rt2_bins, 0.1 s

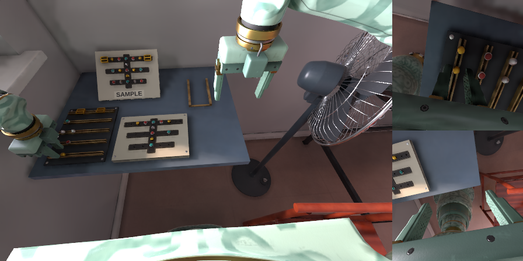R 421 -127 242, 0 0 -100, 0 -100 0, 90. L 412 430 41, 1 13 -99, 100 0 1, 22. Base. Camera 148 -5 505, 55 -4 -83, -8 -100 0

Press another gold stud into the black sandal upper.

0 128 128 128 128 128 128 47 127 128 123 128 128 128 204 128 128 128
